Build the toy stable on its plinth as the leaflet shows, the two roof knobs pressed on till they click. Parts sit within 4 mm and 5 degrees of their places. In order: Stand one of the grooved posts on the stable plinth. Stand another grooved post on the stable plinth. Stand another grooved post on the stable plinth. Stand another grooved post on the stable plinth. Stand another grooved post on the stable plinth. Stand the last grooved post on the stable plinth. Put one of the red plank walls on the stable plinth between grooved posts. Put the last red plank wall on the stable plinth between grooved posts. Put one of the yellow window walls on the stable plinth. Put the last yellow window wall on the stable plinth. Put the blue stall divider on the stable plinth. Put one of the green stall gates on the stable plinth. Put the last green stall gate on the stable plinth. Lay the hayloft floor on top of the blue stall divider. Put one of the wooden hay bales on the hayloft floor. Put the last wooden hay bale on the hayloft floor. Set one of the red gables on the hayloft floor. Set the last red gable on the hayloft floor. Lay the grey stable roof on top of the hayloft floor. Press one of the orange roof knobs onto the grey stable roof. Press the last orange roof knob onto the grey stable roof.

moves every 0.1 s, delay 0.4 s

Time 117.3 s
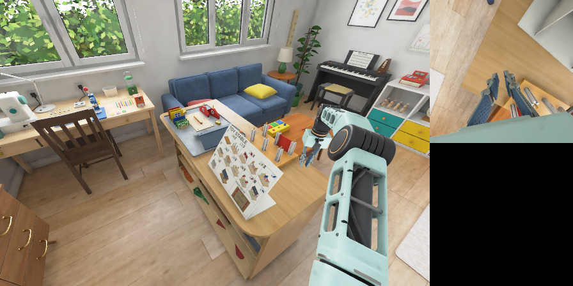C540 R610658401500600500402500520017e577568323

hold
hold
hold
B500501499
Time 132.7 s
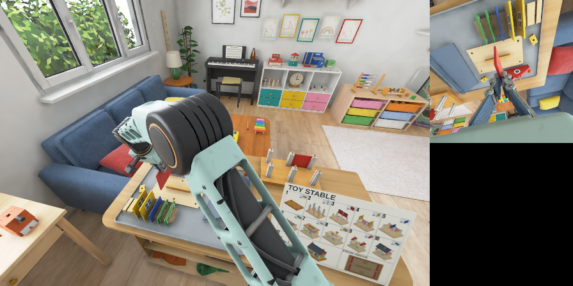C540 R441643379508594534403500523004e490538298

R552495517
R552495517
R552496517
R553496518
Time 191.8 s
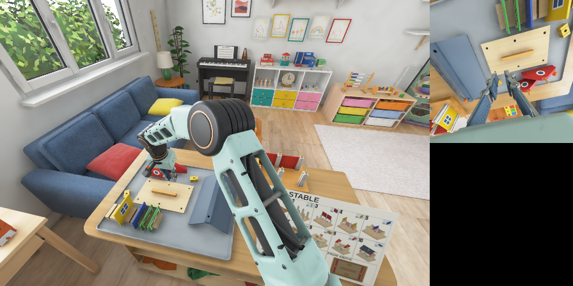C540 R444658377504598520402500520020e499546313

R451501481
R451501481
R451503480
R453509481
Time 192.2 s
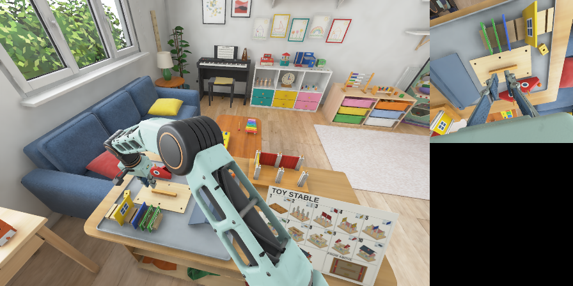C540 R422658368505598520402500520020e486553309

R461517484
R475524491
R487524496
R495518499
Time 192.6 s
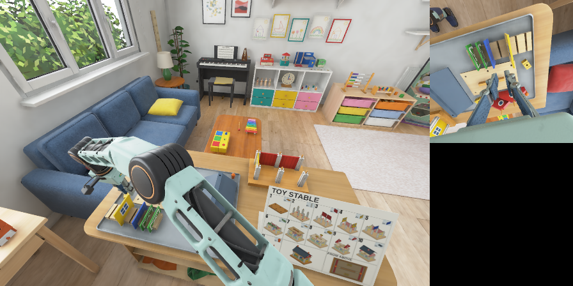C540 R400659360505598520402500521020e472566304

R498510500
R499504500
hold
hold
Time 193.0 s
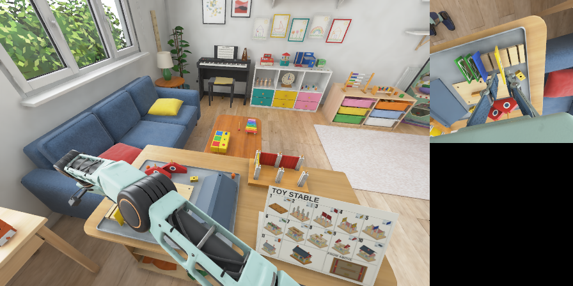C540 R391668356505598519402501521020e463583300

hold
hold
R501505500
R501511499500501500500
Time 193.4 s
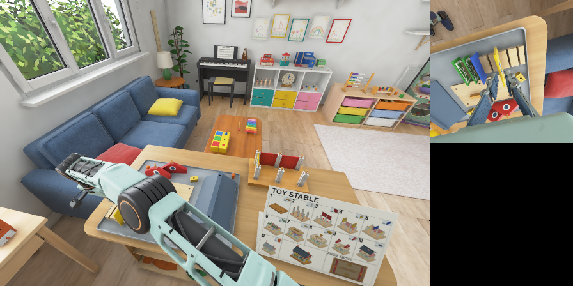C540 R391670356504598520402500520020e462584300

R501517499
R500519499
R500515500
R500510500
hold
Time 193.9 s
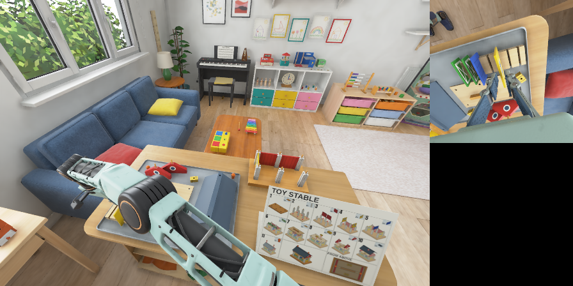C540 R391672356504598520402500521020e462585300

hold
R500500500501500500480
hold
hold
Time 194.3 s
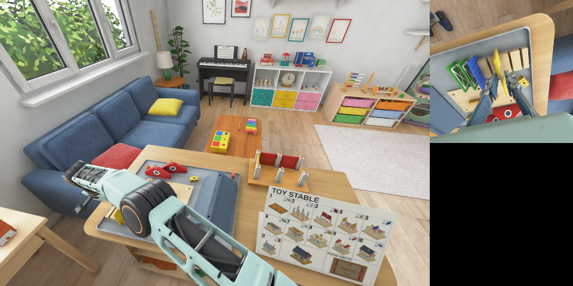C540 R391679356504598520402500521020e462589300

hold
hold
hold
hold
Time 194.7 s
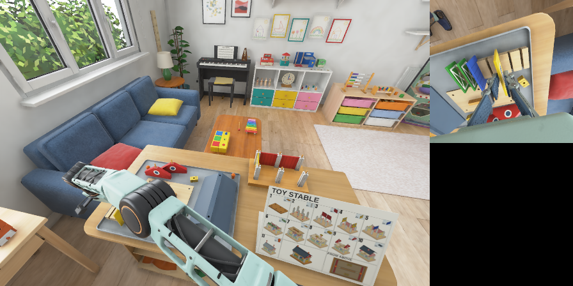C540 R391679356504598521402500521010e462589299

hold
R500492500
R500483501
R504471502
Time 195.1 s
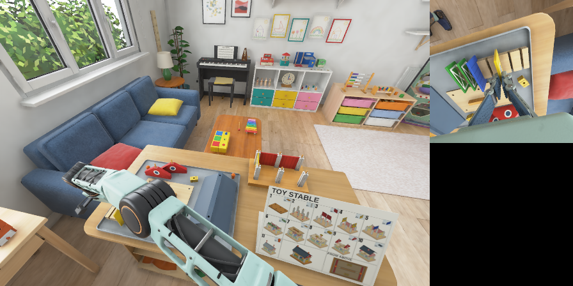C540 R391679356504598521402500521004e462589299

R511463503
R525462506499500500500e522451510
R539469509e531448514
R549479512
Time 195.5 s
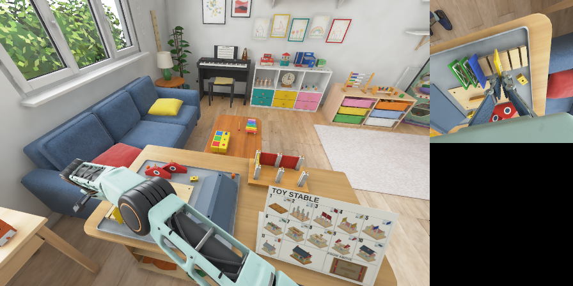C540 R391674356504598521402500521004e462586299

R553486513
R555490513
R554492513
R554493513
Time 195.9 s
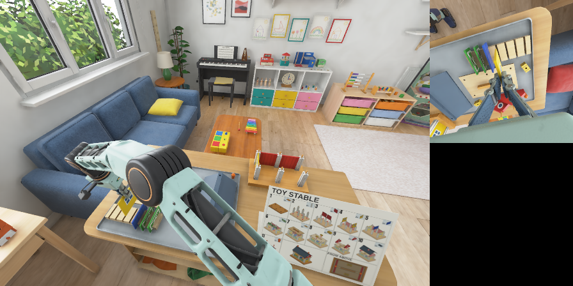C540 R404660359504598521402499521004e471566303

R554493513
R553492513
R554492514
R554493513
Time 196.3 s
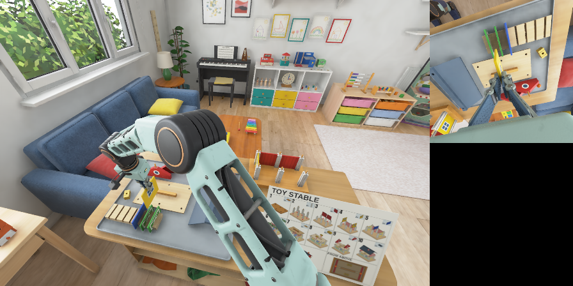C540 R430655366504598521402499521004e490545306

R553493513e533485501
R554492513
R554492514
R553493513
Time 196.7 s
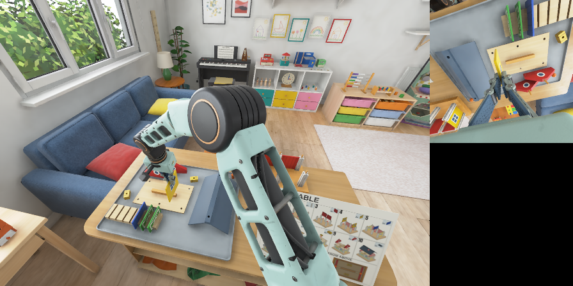C540 R451652371504598521402499521004e501538306

R553493513
R554492514
R554492514
R553493513
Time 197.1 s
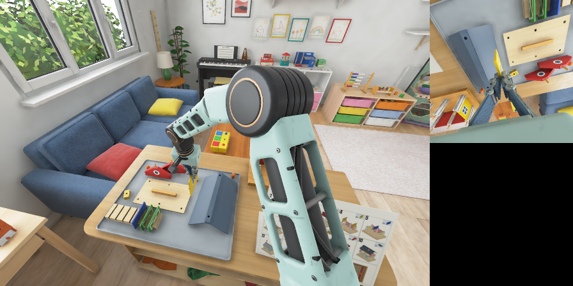C540 R475649377504598521402500521004e515531306

R554493513
R553493514
R553493514
R554493513
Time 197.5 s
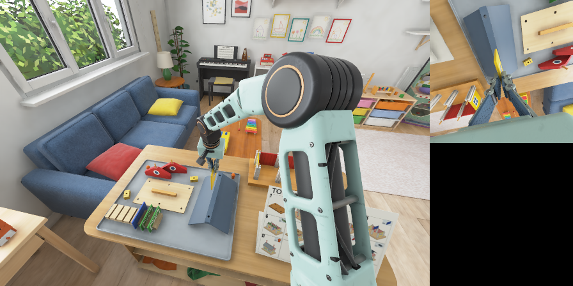C540 R499646382504598520402500521004e527528305

R554493513e529502500
R554493514e529504501
R554493514e526505501
R554493514e524507501
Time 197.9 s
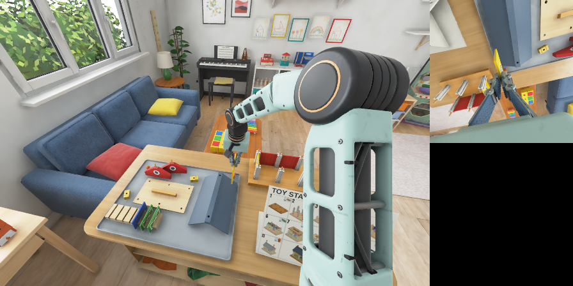C540 R522643388505598520402500521004e538527304

R553493514e523508502
R553493514e523509502
R554493514e523511503
R553493513e523513504
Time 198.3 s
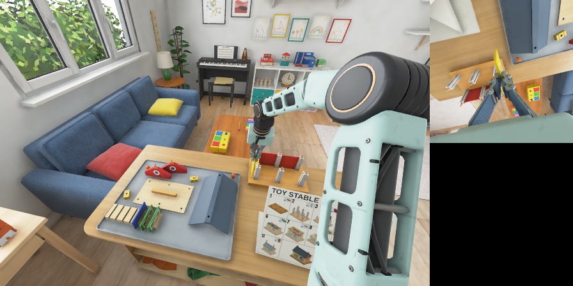C540 R546640394505598520402500521004e551528304

R553493513e523515505
R553493514e522518507
R555493514e521521508
R555493514e521524510
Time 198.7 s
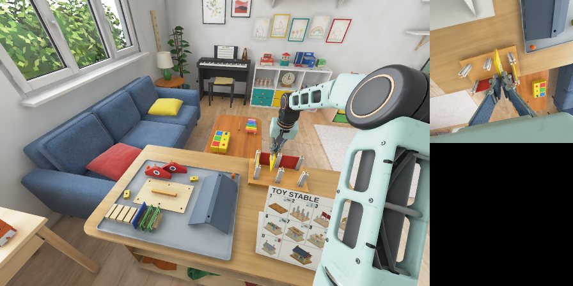C540 R570637400505598520402500521004e561533306

R553495514501500500500e520528512
R551501513
R547508512
R533517509
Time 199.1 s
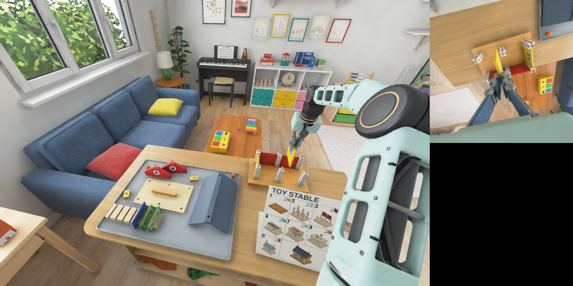C540 R593633406505598520402500521004e571541309

R518523505
R507520502
R502513500
R500506500
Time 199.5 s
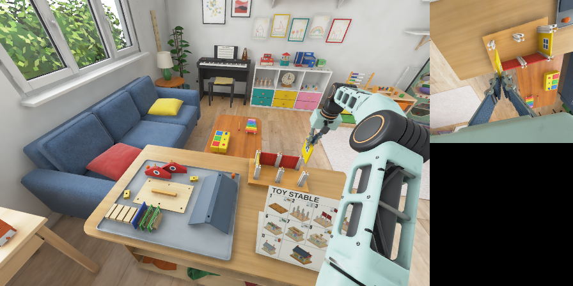C540 R616636411504598520402499521004e581559316

hold
hold
hold
hold
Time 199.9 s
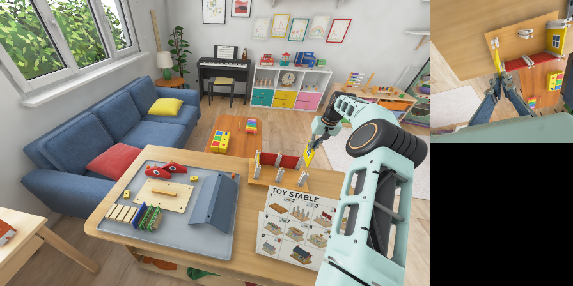C540 R618642411505598520402500521004e582561317

R500501500
R501502500
R501504499
R500505499
R500505500
R500505500
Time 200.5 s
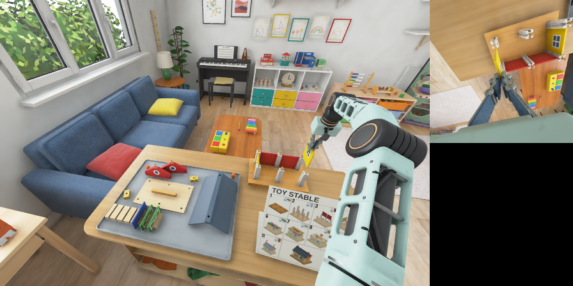C540 R618643411505598520402500521004e582562317

R500505500
R500505500
R500506500
R500506500
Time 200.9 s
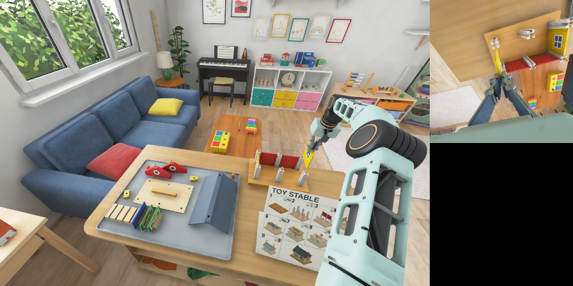C540 R618645411505598520402500521004e582562317

R500505500
R500505500
R499505500
R499505500
